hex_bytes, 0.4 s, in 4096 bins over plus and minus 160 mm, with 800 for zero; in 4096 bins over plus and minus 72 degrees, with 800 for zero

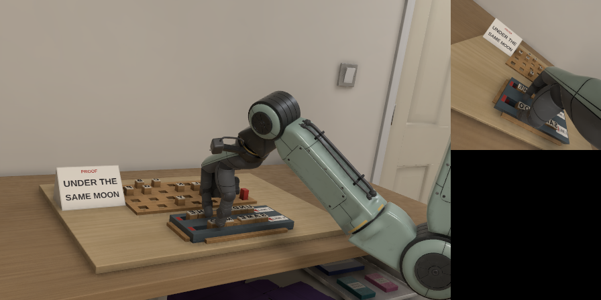R 20 337 913, -1 100 3, -47 -3 88, 16, tips 20 31 148, 21 79 150, 8 54 77, -13 50 71. Camera 398, 3 22 98, 99 -12 0

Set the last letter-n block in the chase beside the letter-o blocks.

952A6555B8057FE7AEDB47FF80A80D8008008008007F38598017F8839
